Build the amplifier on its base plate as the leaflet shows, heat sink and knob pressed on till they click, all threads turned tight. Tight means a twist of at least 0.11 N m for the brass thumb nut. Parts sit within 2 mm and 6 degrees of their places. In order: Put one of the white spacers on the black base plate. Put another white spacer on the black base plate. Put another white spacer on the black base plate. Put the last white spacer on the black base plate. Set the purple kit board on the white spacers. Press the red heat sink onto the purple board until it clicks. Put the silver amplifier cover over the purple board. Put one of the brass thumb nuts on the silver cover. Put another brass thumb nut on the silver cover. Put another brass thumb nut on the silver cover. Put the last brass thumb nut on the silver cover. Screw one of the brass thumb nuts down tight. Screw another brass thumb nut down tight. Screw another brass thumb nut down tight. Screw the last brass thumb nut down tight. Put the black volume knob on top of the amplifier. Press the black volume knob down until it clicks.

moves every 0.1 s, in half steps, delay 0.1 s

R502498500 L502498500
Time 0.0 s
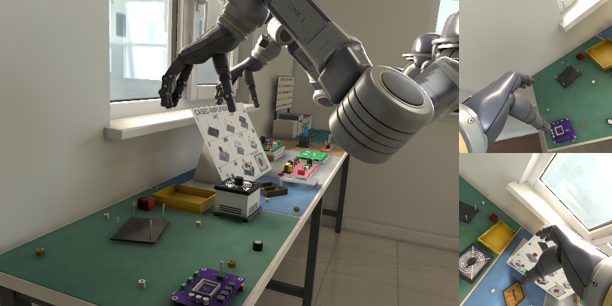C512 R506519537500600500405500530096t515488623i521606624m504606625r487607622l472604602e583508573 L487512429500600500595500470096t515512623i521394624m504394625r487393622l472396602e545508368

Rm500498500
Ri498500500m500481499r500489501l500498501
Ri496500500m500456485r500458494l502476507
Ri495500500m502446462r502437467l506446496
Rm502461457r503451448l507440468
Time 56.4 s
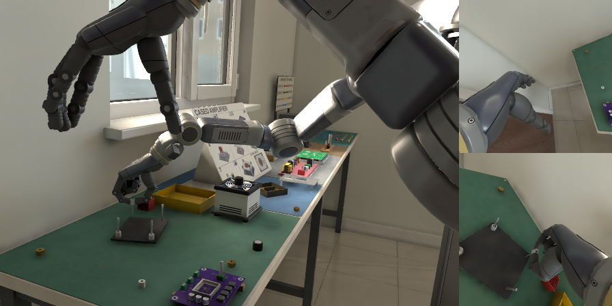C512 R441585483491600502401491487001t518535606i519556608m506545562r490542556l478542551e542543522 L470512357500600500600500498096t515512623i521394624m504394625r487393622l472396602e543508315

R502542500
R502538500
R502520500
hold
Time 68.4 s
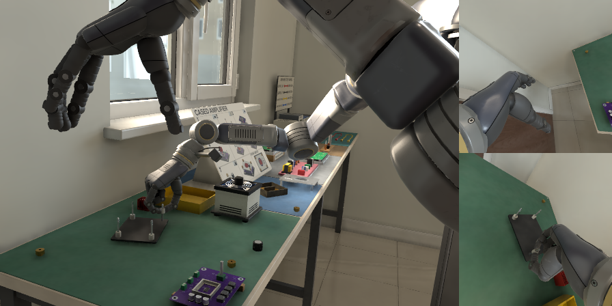C512 R460590482493600497421493439001t518535606i519556608m506545563r490542556l478542551e554545531 L470512357500600500600500498096t515512623i521394624m504394625r487393622l472396602e543508315

R502522500
hold
hold
hold
Rt500503499i500497499 L510514512500502500500
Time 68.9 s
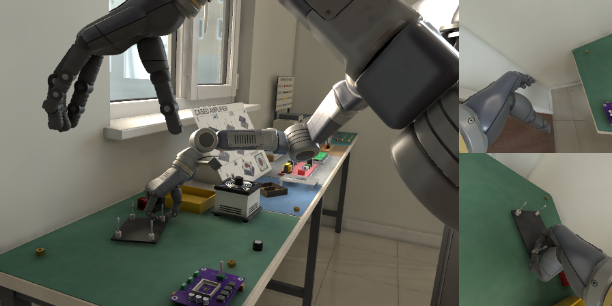C512 R460593482493600497421493439001t518535606i519556608m506545563r490542556l478542551e555546530 L470512357500600500600500498096t515512623i521394624m504394625r487393622l472396602e543508315

Rt500500499i500499500 L517532526502506500500
Rt500498500i500501500 L524552540502510500500
R502496500t500497500i500503500 L530568551502512500500
R502478500t500496500i500504499 L533576558504512501500e516556510
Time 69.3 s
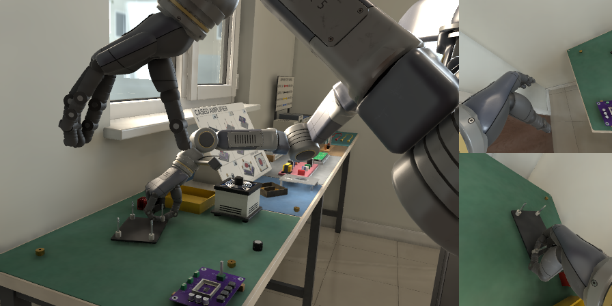C512 R460593481493600497421493439003t518533606i519558608m506545563r490542556l478542551e555546530 L473522364500600501600500492096t515512623i521394624m504394625r487393622l472396602e545517316

R502456502t500495501i499507500m500499503r500499502l500499501 L535580558504512499500e520556510
R504438503t500498501m500500506r500497503l501498505 L535580558504514499500e521558515
R507426504i499503500m500500506r500499506l500499504 L535578560504514499500
R526420512500496500500m500500506r500499504l501498504 L535578560504514499500
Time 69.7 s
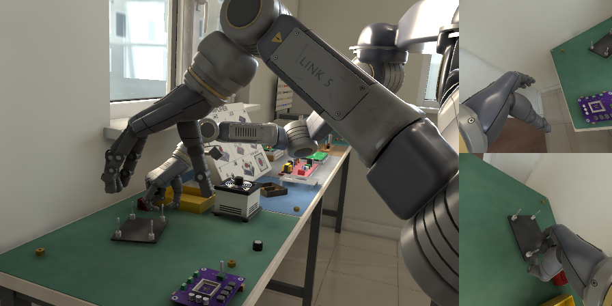C512 R461582482493600497421493439011t518529607i518565608m506544567r490540559l478540554e553542533 L480540378501600504598500482096t515512623i521394624m504394625r487393622l472396602e550530319

R548422524500490500500m500499505l500499504 L535580558504514501500
R568438537498486500500m500499504r500500502l501499504e544484536 L535580558502512500500e528552522
R580456547500486500500m500500502r500500502 L535578558502512498500e526544522
R582470556500488498500r500500502 L535580558504514499500e532546525
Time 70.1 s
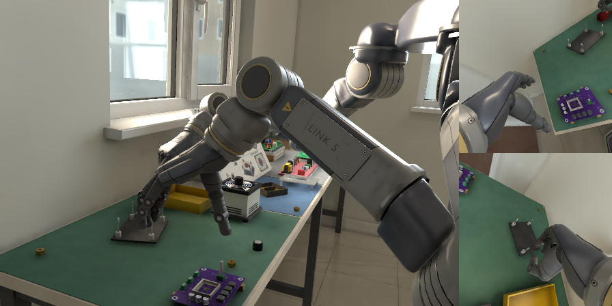C512 R472567488493600496426492433010t518529607i517565608m506543573r490540563l479539558e564539541 L488558391502600506596500472096t515512623i521394624m504394625r487393622l472396602e556542325

R581478562498492498500r500500502 L533580556504512499500e533544527
R578482569r500500502 L529580547502510498500e534540525
R575484573 L524576540502510500500e532532521
R572486576500502498500 L515560526502506500500
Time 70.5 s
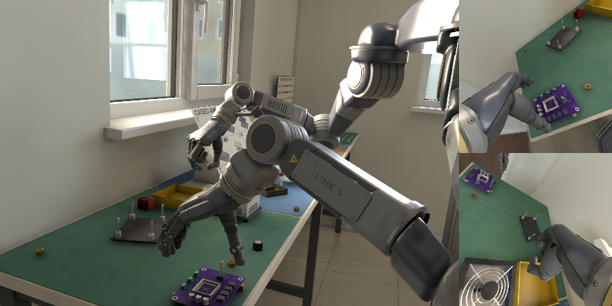C512 R489562503493600496429492430010t518529607i517565608m506544574r490540565l479539559e581540544 L494576403504600508593500463096t515512623i521394624m504394625r487393622l472396602e563551330

R567486579500504498500 L508540512
R565484581500506500500 L504520503
R565484581500508500500 L502506498
R567484579500508498500e558488496
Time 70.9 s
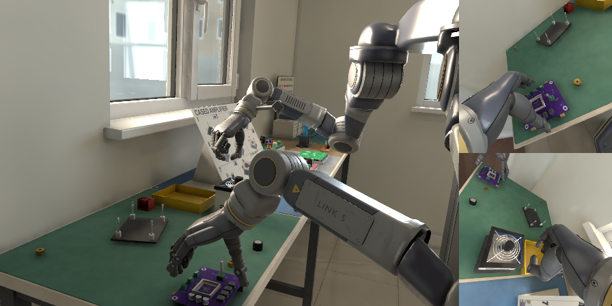C512 R504559521493600496426492433010t518529607i517565608m506544574r490540566l479539559e596540542 L496584406504600509592500462096t515512623i521394624m504394625r487393622l472396602e566553332

R570482578500506498500e547496491
R570482576500506498500e525520477
R571482574500506500500e517522477 L500498498500502500500
R571482570500504500500e523504488
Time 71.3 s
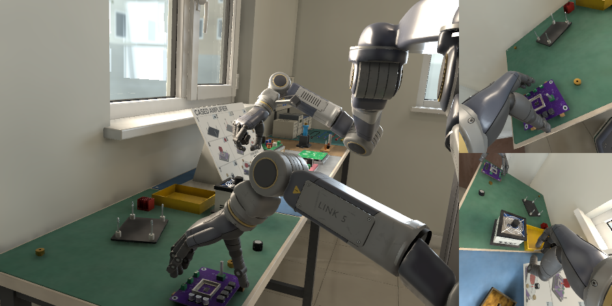C512 R517555537493600496423492437010t518529607i517565608m506544574r490540566l479539559e603541539 L496584406504600509592500462096t515512623i521394624m504394625r487393622l472396602e566553332

R569482563500504498500e518500493
R557484551e503504495
R540490535e495506497
R521496519e496504499
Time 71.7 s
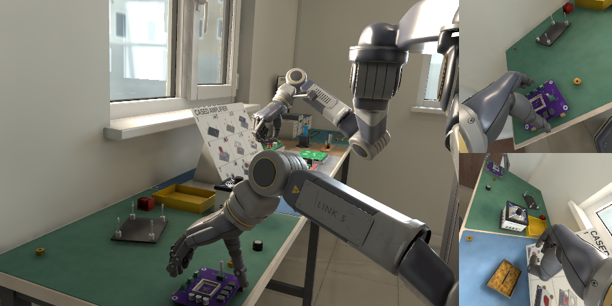C512 R532551552493600496421492439010t518529607i517565608m506544574r490540566l479539559e607543537 L496584406504600509592500461096t515512623i521394624m504394625r487393622l472396602e566552332

hold
hold
hold
hold
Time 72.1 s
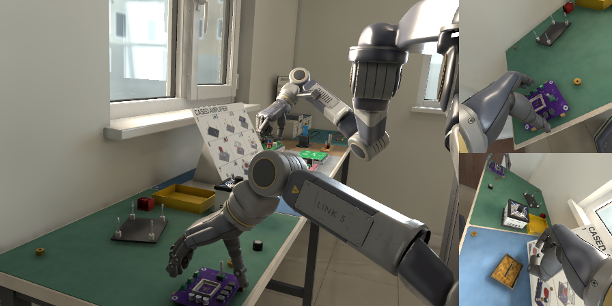C512 R534551554494600496421493439010t518529607i517565608m506544574r490540566l479539559e606543537 L496584406504600509592500461096t515512623i521394624m504394625r487393622l472396602e566552332

hold
R500498498
L502498498
hold
hold
L502500498
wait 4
L500512498
